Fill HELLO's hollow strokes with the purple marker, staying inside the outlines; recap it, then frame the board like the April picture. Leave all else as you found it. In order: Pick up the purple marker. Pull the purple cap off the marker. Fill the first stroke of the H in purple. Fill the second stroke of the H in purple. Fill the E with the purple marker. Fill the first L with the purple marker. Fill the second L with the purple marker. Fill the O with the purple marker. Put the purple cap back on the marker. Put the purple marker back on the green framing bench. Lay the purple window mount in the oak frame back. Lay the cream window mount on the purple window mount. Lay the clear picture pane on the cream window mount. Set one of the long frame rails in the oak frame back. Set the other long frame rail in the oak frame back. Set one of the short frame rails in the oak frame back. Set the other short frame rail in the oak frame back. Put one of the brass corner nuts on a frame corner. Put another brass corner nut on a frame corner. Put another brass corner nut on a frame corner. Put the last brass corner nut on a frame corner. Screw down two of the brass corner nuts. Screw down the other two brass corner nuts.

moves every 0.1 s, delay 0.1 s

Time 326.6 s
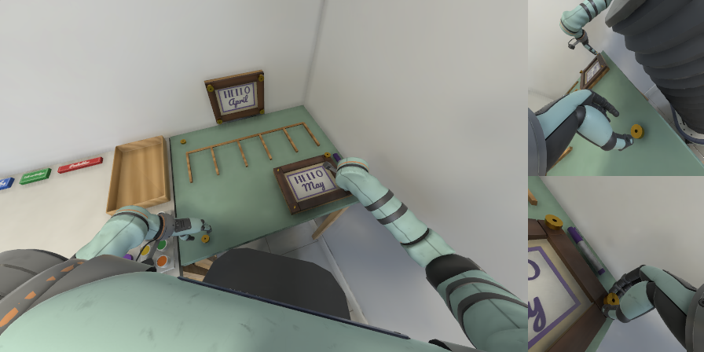C557 R574640328501600500587499549019t513523604i518555605m504555605e595605254 L447637285500600500409500459024t512486605i512436605m505464562e385594217 E512553

R502498498
hold
R501499500
R500500501
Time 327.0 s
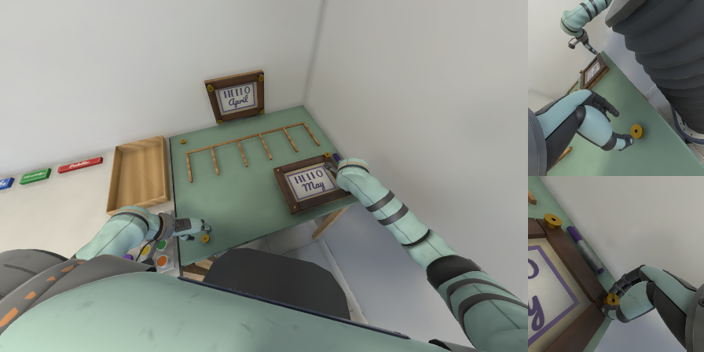C557 R575640328500600500587499549019t513523604i518555605m504555605e596605254 L447636285500600500409500459024t512486605i512436605m505464562e385594218 E512553

R500501500
hold
hold
hold
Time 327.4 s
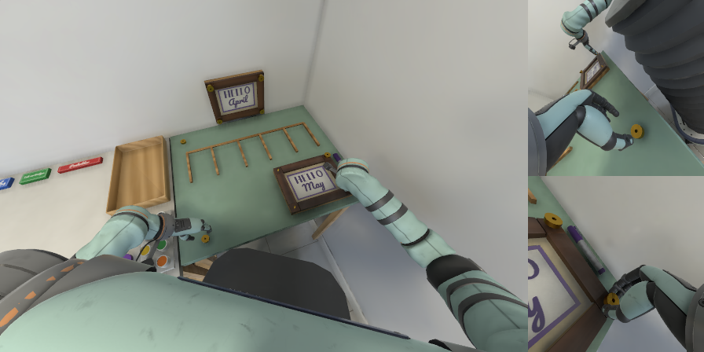C557 R575641328501600500587499549019t513523604i518554605m504555605e596605254 L447636285500600500409500459024t512486605i512436605m505464562e385594217 E512553

Rt500505499i500497499m500498499
Rt500501500i500499500m500499500
Rt500499500i500501500m500501500
Rt500499500i500502500m500502500
Rt500498500i500503500m500503500
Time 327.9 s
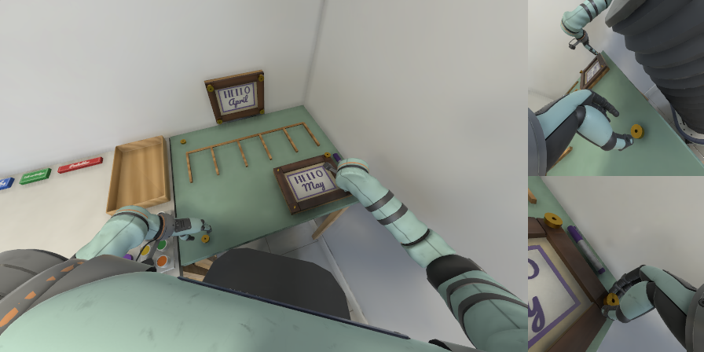C557 R575641328501600500587499549022t513522605i518556605m504556605e596605254 L447636285500600500409500459024t512486605i512436605m505464562e385594217 E512553

Rt500497500i500503500m500503500
Rt500494500i500506500m500506500
hold
Rt500496500i500504500
